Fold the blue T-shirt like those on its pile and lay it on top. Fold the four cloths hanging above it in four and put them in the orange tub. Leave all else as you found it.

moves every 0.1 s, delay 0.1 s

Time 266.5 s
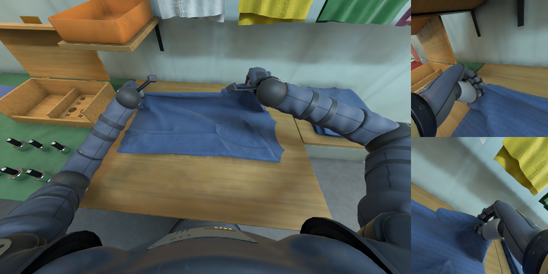C554 R542584372505586551509449586000t516542622i521558625m504557624r487554622l472555609e612567295 L424602385506586552564536433000t516457623i522444625m504443625r488448622l472446609e397601280 E497554

R498509472 L499503490503500500500
R498510473501500499500 L498503490504500500500
R497512473502500500500 L498504490504500500500
R497513473502500500500e504505493 L498504491503500499500
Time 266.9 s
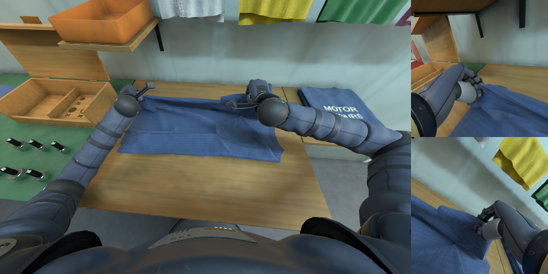C554 R541589358505584554508446583000t516542622i521558625m504557624r487554622l472555609e615572290 L423604380506582557564540435000t516457623i522444625m504444625r488448622l472446609e394604273 E497554

R497514474 L498504491503500499500
R498515476501500500500 L498506492504500500500
R496519477 L498510491503500500500
R496496502 L497499499500500499500 B500500500
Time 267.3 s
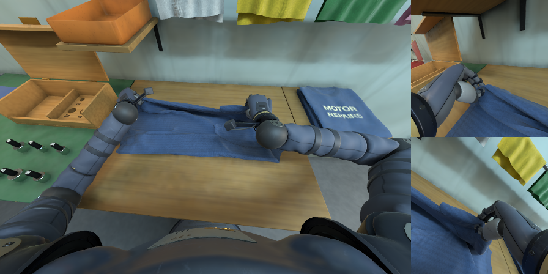C554 R540595349505583556509444583000t516542622i521558625m504557624r487554622l472555609e614574288 L422604378506580559564542436000t516457623i522444625m504444625r488448622l472446609e392605270 E497554

hold
L497501500500500500500
hold
hold
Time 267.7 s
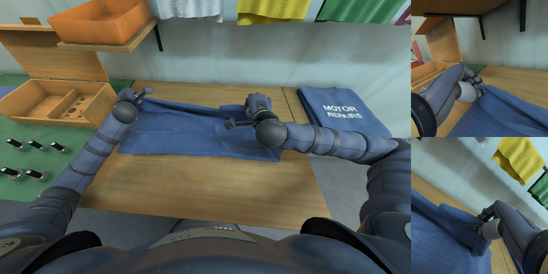C554 R540593351505583555509444583000t516542622i521558625m504557624r487553622l472555609e614574289 L422603378506580560564543437000t516457623i522444625m504444625r488448622l472446609e392605270 E497554

L497501500
Le496495501
Le492492502
Le492491502
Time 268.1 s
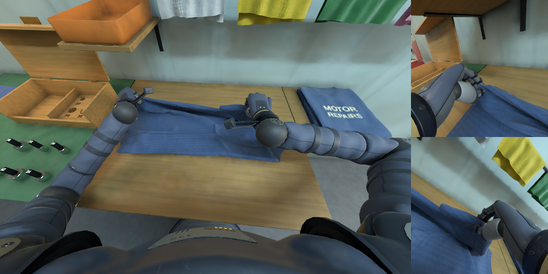C554 R540593351505583555509444583000t516542622i521558625m504557624r487553622l472555609e615574289 L423603378506580560565543437000t516457623i522444625m504444625r488448622l472446609e393605270 E497554

hold
hold
hold
hold
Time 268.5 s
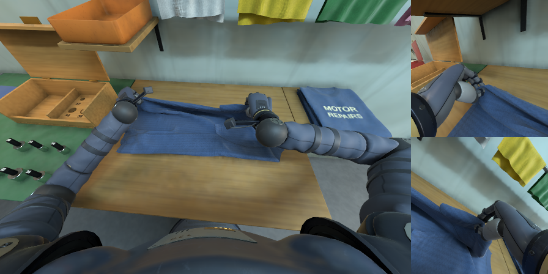C554 R540593351505583555509444583000t516542622i521558625m504557624r487553622l472555609e615574289 L422603378506580560565543437000t516457623i522444625m504444625r488448622l472446609e390602271 E497554

L500500500
hold
hold
Le489487503
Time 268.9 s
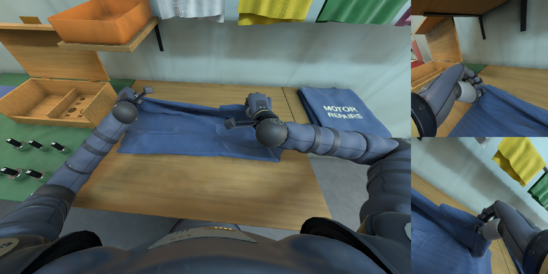C554 R540593351505583555509444583000t516542622i521558625m504557624r487553622l472555609e615574289 L422603378506580560565543437000t516457623i522444625m504444625r488448622l472446609e390602271 E497554

Le481476506
Le480472506
Le482472506
Le484472507
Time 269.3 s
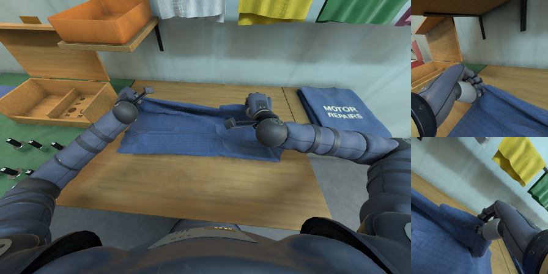C554 R540593351505583555509444583000t516542622i521558625m504557624r487553622l472555609e615574289 L423603378506580560565543437000t516457623i522444625m504444625r488448622l472446609e383591274 E497554

Le487473507
Le489473507
Le491474507
Le492474507
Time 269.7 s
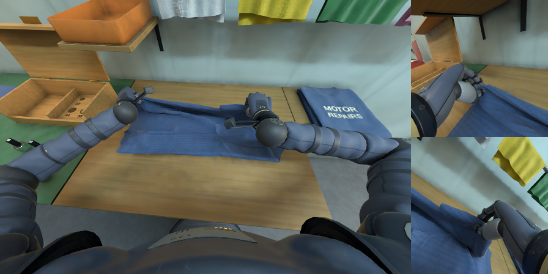C554 R540593351505583555509444583000t516542622i521558625m504557624r487553622l472555609e615574289 L422603378506580560565543437000t516457623i522444625m504444625r488448622l472446609e379583276 E497554

Le494479505
hold
hold
hold
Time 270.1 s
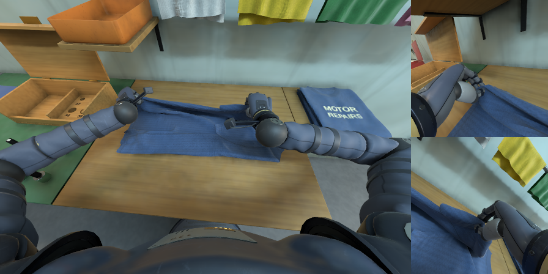C554 R540593351505583555509444583000t516542622i521558625m504557624r487553622l472555609e615574289 L422603378506580560565543437000t516457623i522444625m504444625r488448622l472446609e376575278 E497554

hold
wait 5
R501499503 L501500504
R501499507 L502501509499500500500
R501499512 L502502514
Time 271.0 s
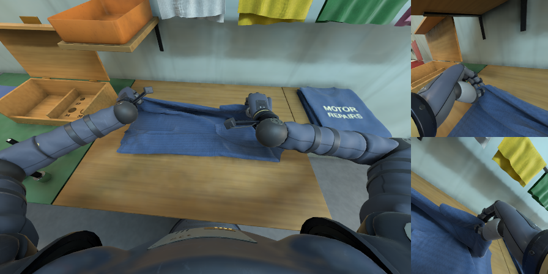C554 R540593351505583555509444583000t516542622i521558625m504557624r487553622l472555609e615574289 L423603379506580560565542437000t516457623i522444625m504444625r488448622l472446609e377575279 E497554

R501499515499500500500 L503503517498500500500
R502498515 L503504518
R501498513 L504505518498500500500
R501499510500499500500 L503508516e510500512
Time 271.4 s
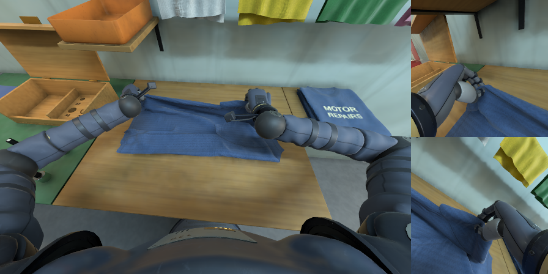C554 R541592357505584554509445583000t516542622i521558625m504557624r487553622l472555609e615573290 L424605385506581558565541436000t516457623i522444625m504444625r488448622l472446609e380576283 E497554

R501502506 L502509513499499501500
R500506497 L500509505
R499511489 L499508498500500500500
R499513485 L498507494
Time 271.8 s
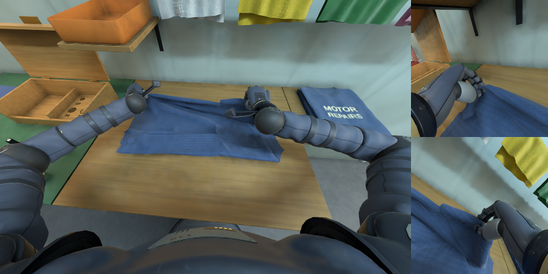C554 R541593359505584554508445583000t516542622i521558625m504557624r487553622l472555609e614574289 L425608390505583556565540435000t516457623i522444625m504444625r488448622l472446609e384577287 E497554

R499514486 L499505493
R499515487 L498505493
R498516488e500505497 L498505493
R499515489 L498505492
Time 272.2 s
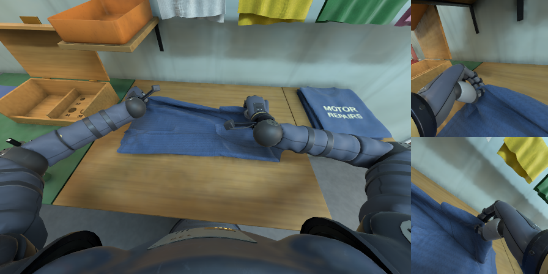C554 R540599354505584555508445583000t516542622i521558625m504557624r487553622l472555609e615577287 L424611388506582556565540435000t516457623i522444625m504444625r488448622l472446609e383578285 E497554

R499516489 L498505491
R499517489 L498505489
R499517490 L498504488
R499515492 L497503489
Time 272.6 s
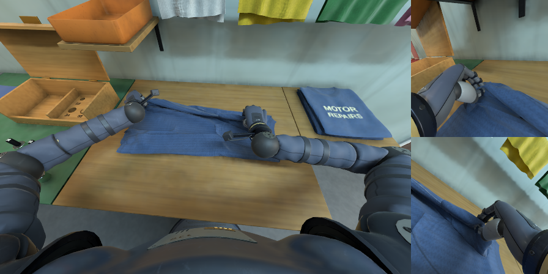C554 R540606349505584555508445583000t516542622i521558625m504557624r487553622l472555609e615580285 L423613384506582556565540435000t516457623i522444625m504444625r488448622l472446609e381578282 E497554

R499514494 L498502491
R500510496 L498502493
R500507497 L499502495
R500504498 L499501497
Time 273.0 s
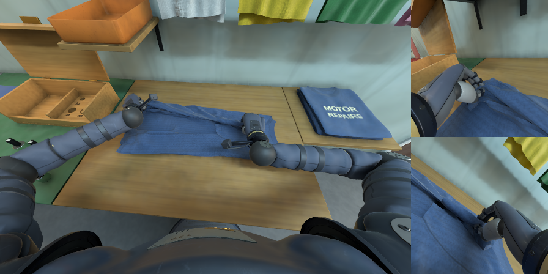C554 R540612346505584555508445583000t516542622i521558625m504557624r487553622l472555609e615583283 L422614380506582556565540435000t516457623i522444625m504444625r488448622l472446609e379579279 E497554

hold
hold
hold
hold
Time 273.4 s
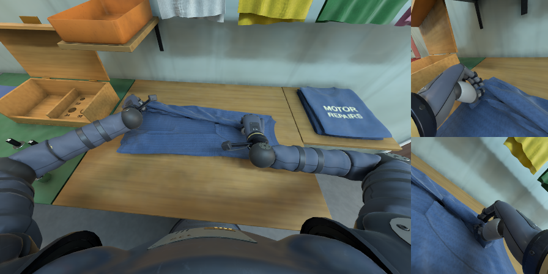C554 R540613346505584555508445583000t516542622i521558625m504557624r487553622l472555609e615583283 L422615379506582556565540435000t516457623i522444625m504444625r488448622l472446609e378579279 E497554

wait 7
Lt500492497
Lt500494498i499507498
Lt500495498i499506498
Lt500497499i499504499m500501500r500499500l500499500
Lt499503500i500501499m500499500r500496500l500495500
Lt499507502i500498500m500497501r500493500l500494500
Lt499507502i500497500l500494500
Lt499506502
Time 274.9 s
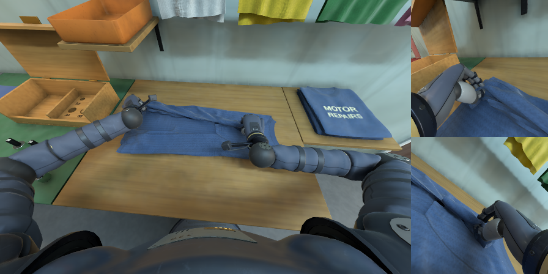C554 R540613346505584555508445583000t516542622i521558625m504557624r487553622l472555609e615583283 L422615379506582556565540435005t515462624i521443625m504442625r488443621l472441609e378579279 E497554

Lt500504500i500496500m500497500r500496500l500496500
Lt500503500l500496500
L500499500l500497500
hold
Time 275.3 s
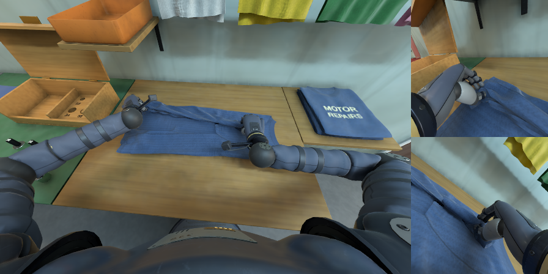C554 R540613346505584554508445583000t516542622i521558625m504557624r487553622l472555609e615583283 L422615379506582556565540435012t515467624i521439625m504439625r488439621l472437609e378579279 E497554

Lt500503500i500497500m500497500r500497500l500497500
Lt500503500
L500499500
L500498500t500504500i500496500m500496500r500496500l500497500
L500497500i500497500m500497500r500497500
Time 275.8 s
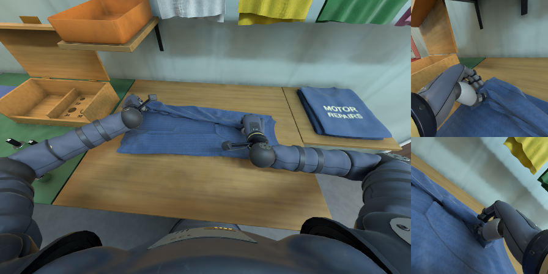C554 R540613346505584554508445583000t516542622i521558625m504557624r487553622l472555609e615583283 L422614379506582556565540435019t515470625i521436625m504436625r488435622l472433609e378579279 E497554

L500495501498501501500t500505500i500495500m500495500r500495500l500495500
L500493502495503502500t500503500i500498500m500498500r500498500l500497500
L500489504492505504500t500505500i500496500m500495500r500495500l500495500e498485506
L500486505489507505500t500503500m500498500r500498500l500498500
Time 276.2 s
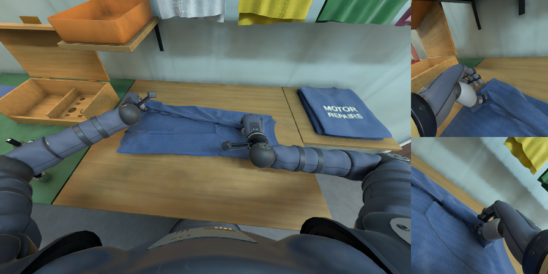C554 R540613346505584555508445583000t516542622i521558625m504557624r487553622l472555609e615583283 L422612380505585552562538431028t515475625i521431625m504431625r488431622l472429609e378577279 E497554

L500485506488508506500t500505500i500495500m500495500r500495500l500496500
L500487506488509505500t500503500i500497500m500498500r500498500
L500490507488509504500t500503500i500497500m500497500r500497500l500497500
L499492507488509504500
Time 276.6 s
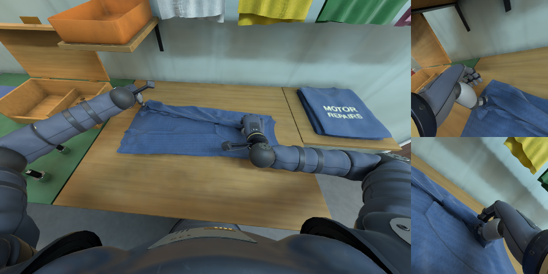C554 R540613346505584554508445583000t516542622i521558625m504557624r487553622l472555609e615583283 L422607382504593536550529418037t514479625i521427625m504427625r488426622l472424609e378570283 E497554

L500493507488510504500
L500493508488510504500
L499494509489510503500
L500496509489510503500
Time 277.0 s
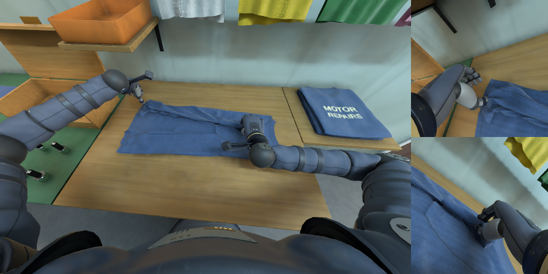C554 R540613346505584555508445583000t516542622i521558625m504557624r487553622l472555609e615583283 L422604385502599516534514407040t514481624i521425625m504426625r488425622l472423610e381564289 E497554

L500497508490509502500
L500497507491508501500
L499498505493506501500
L500499504496505501500
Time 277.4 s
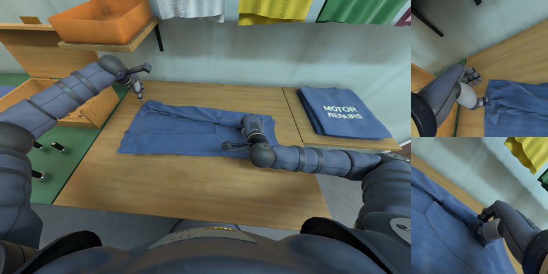C554 R540613346505584554508445583000t516542622i521558625m504557624r487553622l472555609e615583283 L422603387501600502522502403040t514481624i521425625m504426625r488425622l472423610e385561293 E497554

L500500502498503501500
hold
hold
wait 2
L501503502500497500500t501499500i500501500m500501500r500501500l500501500
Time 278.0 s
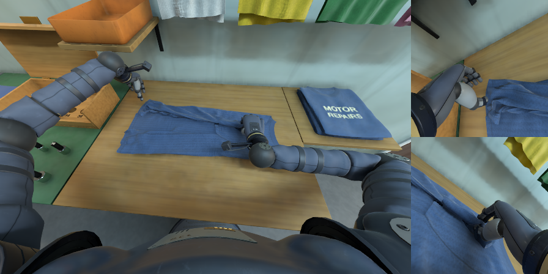C554 R540613346505584554508445583000t516542622i521558625m504557624r487553622l472555609e615583283 L422603388500600500520500402040t514481624i521425625m504426625r488425622l472423610e385561294 E497554

L504506504500495500500t501497500i500503500m500503500r500503500l500503500
L506510506500493500500t501495499i500502500m500501500
L507513507500492500500t500496500i500503500m500503500r500503500e511503509
L507515507500493500500t500498500i500501500m500501500r500503500l500503500e511502509
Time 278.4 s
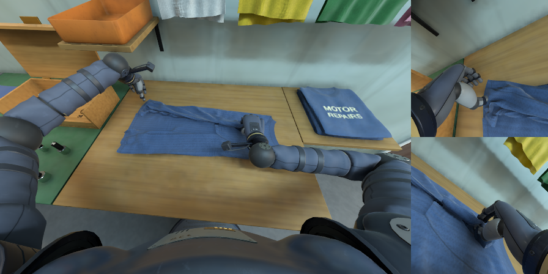C554 R540613346505584554508445583000t516542622i521558625m504557624r487553622l472555609e615583283 L423606390500600500528500404034t515477624i521428625m504427625r488428622l472426609e389562297 E497554

L505515506500495500500t500494499i500503499m500502499r500503500
L504515504500497500500t499500500i500501500m500501500
L503514503t500496499i500502500m500502500
L501510502t500501501m500502501
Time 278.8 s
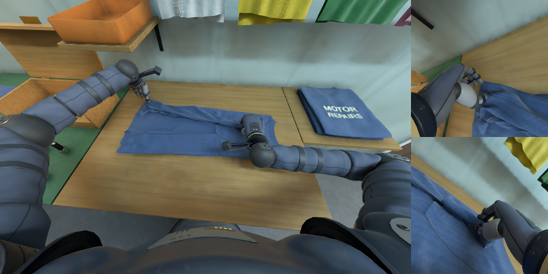C554 R540613346505584554508445583000t516542622i521558625m504557624r487553622l472555609e615583283 L425612392500600499534499406028t515473624i521430625m504429625r488431622l472428610e392564299 E497554

L500507500t500498500m500501500r500503500l501504500
L500503500t501492498i500503499m500502499r500504500
L500501500t500501500i500501500m500501500r500499500l501500500
Lr500498500l500498500
